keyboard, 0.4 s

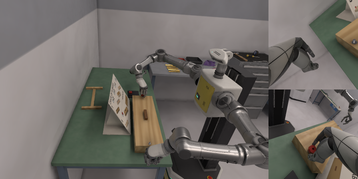R 130 780 1245, -1 100 0, 46 0 -89, 21, tips 14 25 134, 16 77 135, 7 47 80, -11 43 71. L 146 763 561, 0 100 0, 100 0 1, 14, tips 15 -29 134, 16 -72 135, 7 -47 80, -11 -43 71. Base. Camera 866, 4 51 86, 100 -7 0

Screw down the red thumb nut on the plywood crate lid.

R> r1 s1 q27
